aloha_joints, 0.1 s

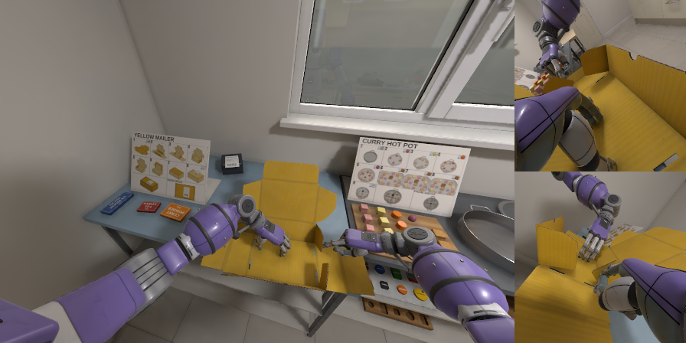R joints 53 30 -30 50 100 -74 -94, 507 -188 808, 3 34 -94, 20 92 34, 0, tips 33 78 94, 29 110 122, 5 40 64, -10 37 59. L joints 50 20 -40 74 68 -72 -66, 464 48 797, 0 -1 -100, 0 100 -1, 64, tips 14 -5 124, 21 -84 125, 4 -84 125, -12 -86 122. Torso joints 488. Base. Camera 138 20 1395, 78 19 -60, 24 -97 0
[0.879, 0.344, -0.699, 1.290, 1.185, -1.262, -1.158, 0.66, 0.014, -0.005, 0.124, 0.021, -0.084, 0.125, 0.004, -0.084, 0.125, -0.012, -0.086, 0.122, 0.922, 0.521, -0.518, 0.870, 1.747, -1.290, -1.637, 0.00, 0.033, 0.078, 0.094, 0.029, 0.110, 0.122, 0.005, 0.040, 0.064, -0.010, 0.037, 0.059, 0.488, 0.000, 0.000, 0.000]

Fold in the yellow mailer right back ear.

[0.868, 0.340, -0.694, 1.262, 1.199, -1.247, -1.192, 0.64, 0.015, -0.009, 0.124, 0.021, -0.085, 0.125, 0.004, -0.085, 0.125, -0.012, -0.086, 0.122, 0.928, 0.490, -0.538, 0.908, 1.710, -1.272, -1.677, 0.00, 0.033, 0.078, 0.094, 0.029, 0.111, 0.121, 0.005, 0.040, 0.064, -0.010, 0.037, 0.059, 0.488, 0.000, 0.000, 0.000]
